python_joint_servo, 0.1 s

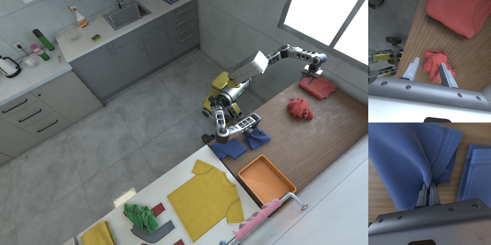R joints 116 48 -113 130 -81 82 78, 327 -181 31, 1 -10 -99, 0 -99 10, 5. L joints 124 61 -100 85 105 -111 -64, 435 377 202, 1 0 -100, 100 1 0, 51. Torso joints 241. Base. Camera 507 -866 1345, -43 29 -86, 73 67 -14
right.servo_j([2.020, 0.836, -1.968, 2.273, -1.406, 1.440, 1.360])
right.gripper.move(0.005)
left.servo_j([2.165, 1.068, -1.744, 1.485, 1.832, -1.936, -1.121])
left.gripper.move(0.051)
torso.move(0.241)
base.move(0.000, 0.000, 0.000)

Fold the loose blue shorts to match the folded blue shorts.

right.servo_j([2.001, 0.906, -1.958, 2.281, -1.401, 1.392, 1.336])
right.gripper.move(0.006)
